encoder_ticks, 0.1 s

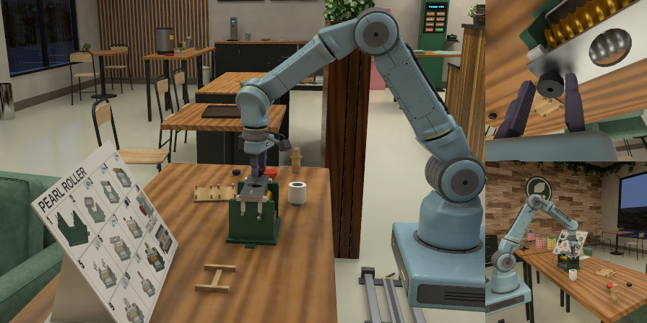R joints -9 27 -14 101 -10 62 -5, 555 -6 145, 0 -1 -100, 31 95 -1, 39. Torso joints 496. Base. Camera 399 1298 547, 14 -95 -27, -99 -14 0
1941,2354,1894,3198,1939,2753,1986,39,496,0,0,2048

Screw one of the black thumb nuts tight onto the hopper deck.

2001,2337,1976,3220,1901,2736,1720,39,496,0,0,2048
